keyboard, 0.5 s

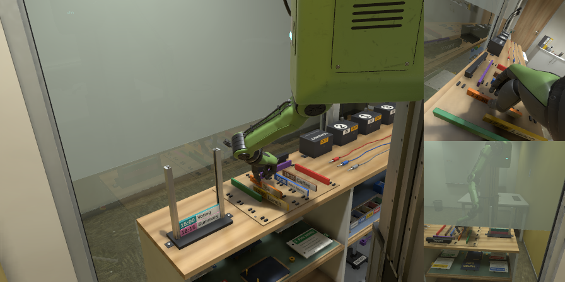R 133 653 1119, -3 98 20, 82 -9 56, 15, tips 15 31 124, 24 61 125, 7 62 125, -10 40 66. Base. Camera 698, -3 41 91, 100 7 0

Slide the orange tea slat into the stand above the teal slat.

> f18 k2 j1
